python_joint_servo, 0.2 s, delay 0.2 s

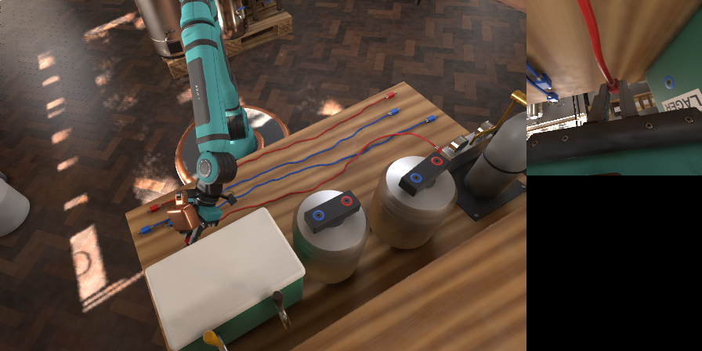R joints 24 -4 126 -55 38 93, 563 -348 62, 24 -66 -72, 97 24 10, 16. Camera 1039 -292 893, -53 22 -82, 50 86 -10
arm.servo_j([0.422, -0.074, 2.204, -0.963, 0.657, 1.631])
arm.gripper.move(0.016)

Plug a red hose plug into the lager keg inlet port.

arm.servo_j([0.382, -0.304, 2.339, -0.626, 0.569, 1.610])
arm.gripper.move(0.001)
